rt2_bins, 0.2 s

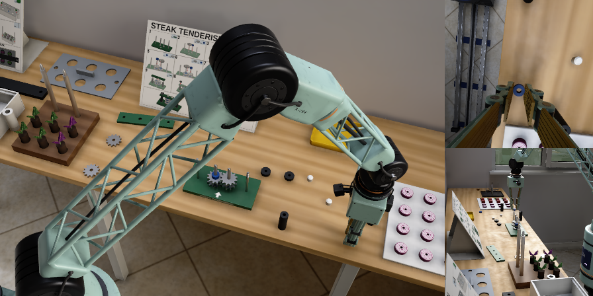R 460 -639 49, 0 0 -100, 100 0 0, 23. Base. Camera -312 -501 1265, 61 19 -77, 31 -95 1

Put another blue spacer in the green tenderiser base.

0 130 140 160 128 128 128 239 128 128 128
